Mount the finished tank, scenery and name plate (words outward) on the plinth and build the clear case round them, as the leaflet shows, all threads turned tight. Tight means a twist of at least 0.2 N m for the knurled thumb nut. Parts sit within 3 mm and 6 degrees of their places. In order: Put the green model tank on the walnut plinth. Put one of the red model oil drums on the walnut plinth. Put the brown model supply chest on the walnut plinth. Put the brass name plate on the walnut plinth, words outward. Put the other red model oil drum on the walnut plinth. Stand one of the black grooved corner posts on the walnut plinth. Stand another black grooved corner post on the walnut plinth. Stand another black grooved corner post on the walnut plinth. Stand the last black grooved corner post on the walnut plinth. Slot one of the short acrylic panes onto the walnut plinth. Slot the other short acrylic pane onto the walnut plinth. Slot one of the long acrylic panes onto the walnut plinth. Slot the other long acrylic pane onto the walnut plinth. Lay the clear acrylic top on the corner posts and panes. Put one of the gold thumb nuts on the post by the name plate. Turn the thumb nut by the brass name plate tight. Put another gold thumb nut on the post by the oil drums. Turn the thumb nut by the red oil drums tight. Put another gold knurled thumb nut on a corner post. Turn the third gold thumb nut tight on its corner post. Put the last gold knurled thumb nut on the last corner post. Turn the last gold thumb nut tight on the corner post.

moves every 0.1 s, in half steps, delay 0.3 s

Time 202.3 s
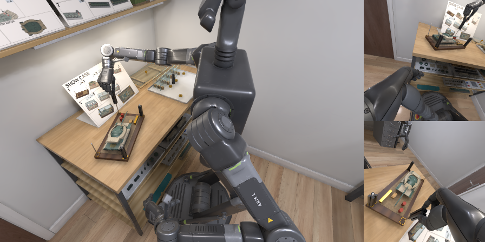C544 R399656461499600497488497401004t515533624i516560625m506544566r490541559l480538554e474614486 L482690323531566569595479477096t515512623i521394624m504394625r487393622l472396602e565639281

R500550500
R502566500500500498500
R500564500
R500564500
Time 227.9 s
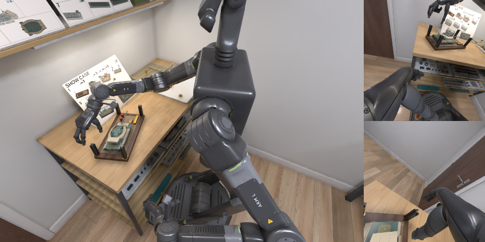C544 R394666388491599489450486415082t515498624i523594626m506596625r490540566l478539559e471636458 L482690323531566569595479477096t515512623i521394624m504394625r487393622l472396602e565639281

R552500606t500511500i500488500m500488500
R551502604502498498500t500510500i500488500m500488500
R549502605502498498500t500509500i500488500m500488500
R549502605t500509500i500488500m500488500
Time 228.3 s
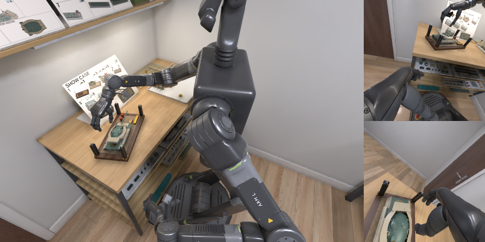C544 R404666408492599489451487414054t515512624i523582625m506581625r490540566l478539559e481639475 L482690323531566569595479477096t515512623i521394624m504394625r487393622l472396602e565639281

R549500605500498498500t500510500i500488500m500489500
R549502605t500511500i500494500m500495500
R549502605502498498500t500507500i500494500m500496500
R549502605502498498500t500504500
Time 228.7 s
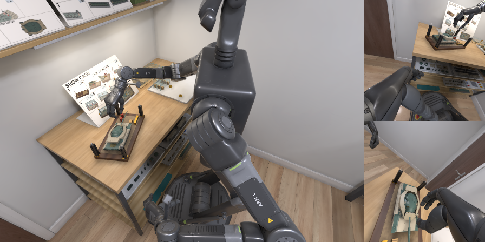C544 R414667429492599490451487413027t515524625i523568626m506565625r490540566l478539559e494638490 L482690323531566569595479477096t515512623i521394624m504394625r487393622l472396602e565639281

R549502605502498498500t501502499i500498499m500498499
R549502605t501508497i499495498m500496498r500500499l501501499
R549502605502498498500t500502500i500499500m501500500r500500501l501500500
R546500595m500501501
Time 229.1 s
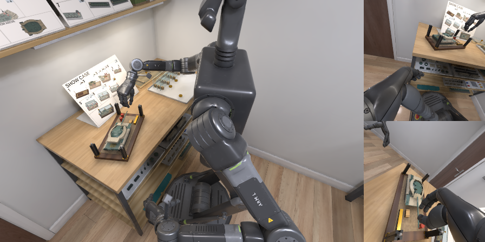C544 R425667450493599490452488413010t515534625i524559626m506558625r490540566l478539559e508633501 L482690323531566569595479477096t515512623i521394624m504394625r487393622l472396602e565639281

R536500574500498498500m500502501r500500501
R522500550
R509502523
hold
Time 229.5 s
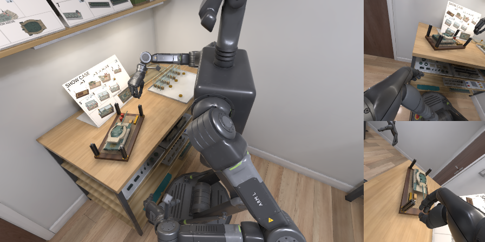C544 R435667471494599491453489412005t515537624i523557625m506557625r490540566l479539559e521626509 L482690323531566569595479477096t515512623i521394624m504394625r487393622l472396602e565639281

hold
hold
hold
hold
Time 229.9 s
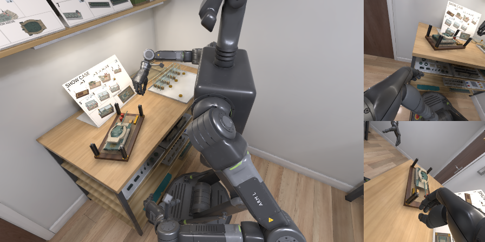C544 R438667478494599490454489412006t515536624i523557625m506558625r490540566l479539560e525624511 L482690323531566568595479477096t515512623i521394624m504394625r487393622l472396602e565639281

R496500499
hold
hold
hold
B500500501
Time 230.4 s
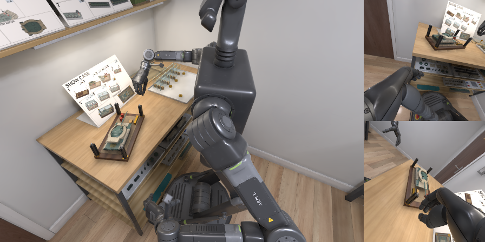C544 R438667477494599491454489412006t515536624i523557625m506558625r490540566l479539560e525624511 L482690323531566568595479477096t515512623i521394624m504394625r487393622l472396602e565639281

B498501509
B494503525
B489506543
B486507555
B485507560
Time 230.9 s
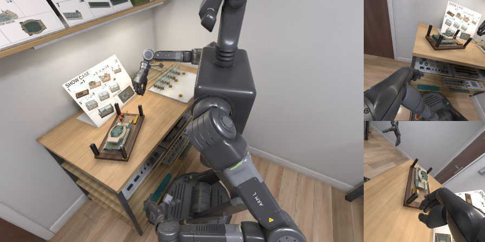C544 R437668476495599491455489412006t515536624i523557625m506558625r490540566l479539560e524624511 L483690323531566569595479478096t515512623i521394624m504394625r487393622l472396602e566639281

B486507558
R498500500 B488506549
B492504534
B496502516
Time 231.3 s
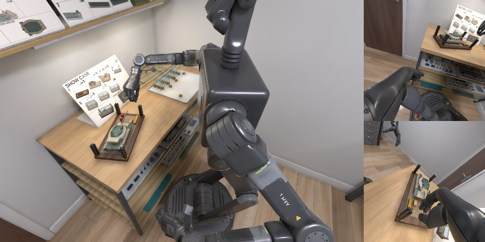C544 R428667455496599490471489405006t515536624i523557625m506558625r490540566l479539560e505624503 L500690312518566573598479494096t515512623i521394624m504394625r487393622l472396602e592639286

hold
hold
hold
hold
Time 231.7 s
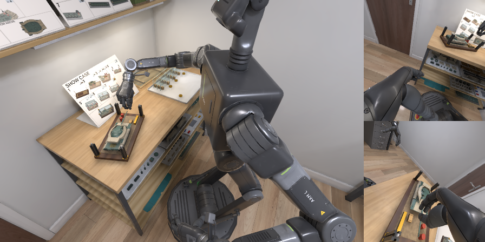C544 R425667444497599490479489403006t515536624i523557625m506558625r490540566l479539560e499624499 L509690307512566574598479503096t515512623i521394624m504394625r487393622l472396602e600639289

hold
hold
hold
hold
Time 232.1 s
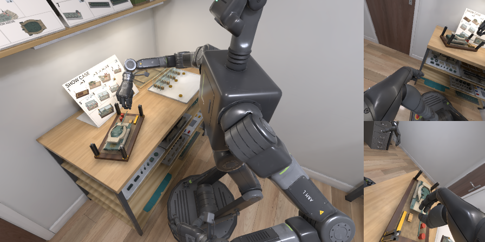C544 R425667444497599490479489403006t515536624i523557625m506558625r490540566l479539560e500624500 L508690308512566574598479503096t515512623i521394624m504394625r487393622l472396602e600639289

R507500511500508500500
R522500528500516500500
R538500546500528500500
R547498557500534498500
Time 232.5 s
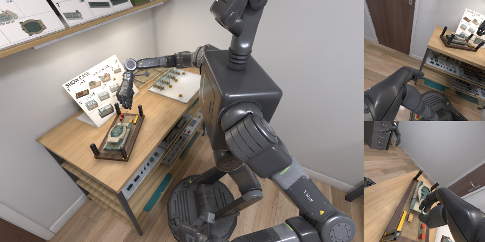C544 R425667444497599489478489403006t515536624i523557625m506558625r490540566l479539560e500624500 L508690308512566574598479503096t515512623i521394624m504394625r487393622l472396602e600639289

R552498560500536498500e565358552
R549498556500534500500e533310538
R547498553500534500500e505302509
R546500559502538498500e507340493
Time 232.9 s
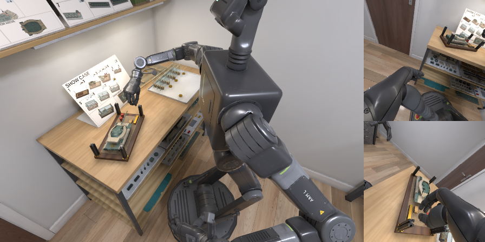C544 R433667454495599490460489409006t515536624i523557625m506558625r490540566l479539560e511614508 L508690308512566574598479503096t515512623i521394624m504394625r487393622l472396602e600639289

R546500565502540498500
R551500568502542500500
R553498570500542500500
R551500566500540498500
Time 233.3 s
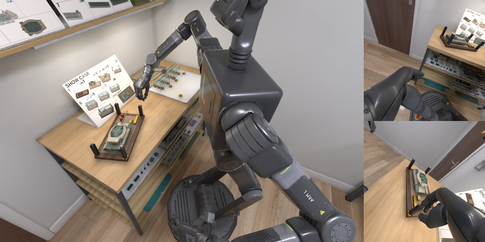C544 R444668468494600492436490424006t515536624i523557625m506558625r490540566l479539560e517574511 L508690308512566574598479503096t515512623i521394624m504394625r487393622l472396602e600639289

R545500567500538498500
R541500567502538498500
R535500570502540498500
R529500573500540498500
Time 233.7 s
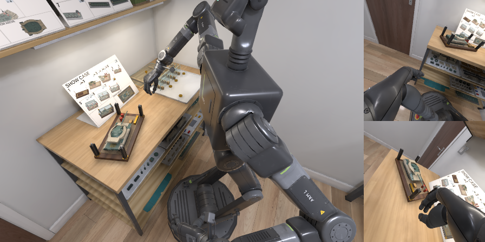C544 R454667482492599495417490445006t515536624i523557625m506558625r490540566l479539560e529567510 L508690308512566574598479503096t515512623i521394624m504394625r487393622l472396602e600639289

R524500576500538498500
R518500576500538498500
R514500579500540498500
R508498582502540498500
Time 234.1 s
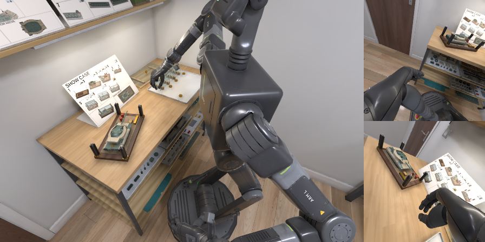C544 R460667495491600497406491467006t515536624i523557625m506558625r490540566l479539560e537565509 L508690308512566574598479503096t515512623i521394624m504394625r487393622l472396602e599639288

R506498582502540498500
R504498582502540498500
R504498582500538500500
R504498582500538500500
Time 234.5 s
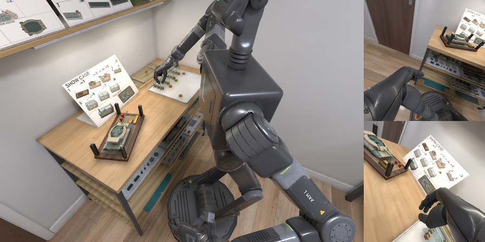C544 R463668512492600499401492493006t515536624i523557625m506558625r490540566l479539560e542565509 L508690308512566574598479503096t515512623i521394624m504394625r487393622l472396602e599639288

R504498582500538500500
R504498582502540498500
R504506580502538498500
R504516576502536498500
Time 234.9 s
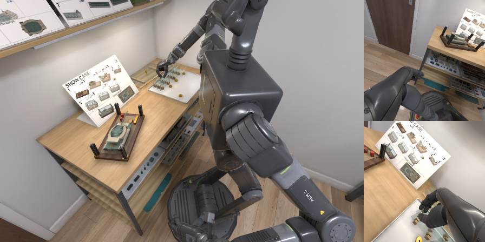C544 R465668531492600501403492524006t515536624i523557625m506558625r490540566l479539560e542565509 L508690308512566574598479503096t515512623i521394624m504394625r487393622l472396602e599639288

R501532554502526500500
R499544524500514500500
R499536504
R498516498
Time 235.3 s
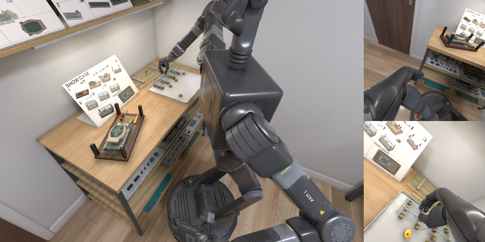C544 R466670545494600503411493545006t515536624i523557625m506558625r490540566l479539560e538566510 L508690308512566574598479503096t515512623i521394624m504394625r487393622l472396602e599639288

hold
hold
hold
hold
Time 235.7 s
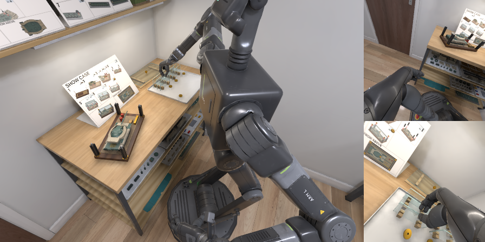C544 R466676547494600503413493548006t515536624i523557625m506558625r490540566l479539560e537573511 L508690308512566574598479503096t515512623i521394624m504394625r487393622l472396602e599639288

hold
R498496498
hold
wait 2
R500512498502500500500
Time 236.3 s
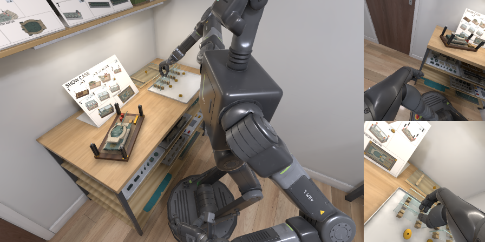C544 R466676547494600503412493548006t515536624i523557625m506558625r490540566l479539560e537573511 L508690308512566574598479503096t515512623i521394624m504394625r487393622l472396602e599639288

R500528500
R498534500
R498528498
R500514498
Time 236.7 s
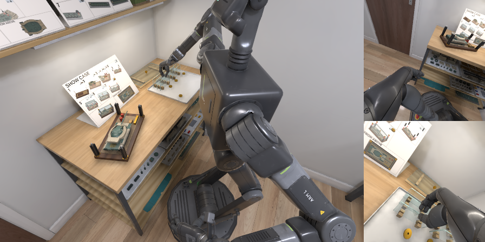C544 R466678547494600503413493548006t515536624i523557625m506558625r490540566l479539560e538574511 L508690308512566574598479503096t515512623i521394624m504394625r487393622l472396602e599639288

hold
R498498498
hold
hold
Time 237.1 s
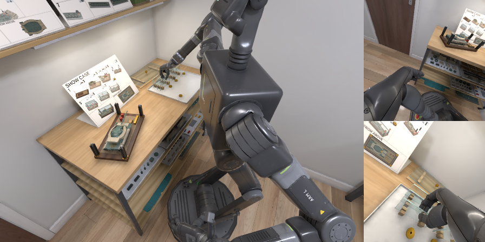C544 R466683547494600503412493548006t515536624i523557625m506557625r490540566l479539560e538580512 L508690308512566574598479503096t515512623i521394624m504394625r487393622l472396602e599639288

Rt500505500i500495500m500496500
hold
Rt500505500i500494500m500495500
Rt500502499i500499499
Rt501511496i499495498m500497498r500500498l500500499
Rt502521492i498491496m499493496r500500497l500500498
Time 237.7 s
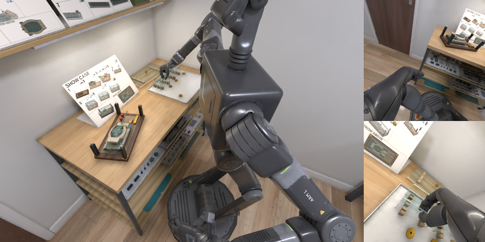C544 R466683547494600503412493548001t515539625i524554626m506555625r490540566l479539560e538580512 L508690308512566574598479503096t515512623i521394624m504394625r487393622l472396602e599639288

Rt503527488i497487495m499490494l501500497
Rm499489494r500500497
Ri496487494r500500497l501501497
Rr500500497
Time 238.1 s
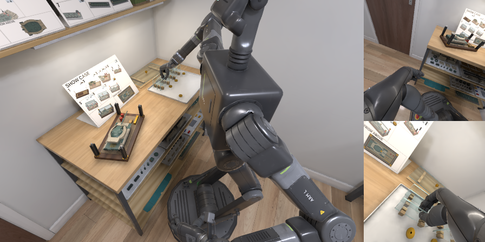C544 R466683547494600503412493548000t515540624i524553626m506554625r490540565l479539559e538580512 L508690308512566574598479503096t515512623i521394624m504394625r487393622l472396602e599639288

Rr500500497l500500498
Rr500500497l500500498
hold
Rr500501498l501499500
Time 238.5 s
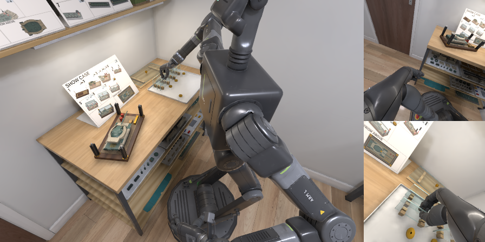C544 R466683547494600503412493548000t514541624i523553625m506554625r490540561l479540555e538580512 L508690308512566574598479503096t515512623i521394624m504394625r487393622l472396602e599639288

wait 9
R498490496
R498480496
R498470498
R498462498
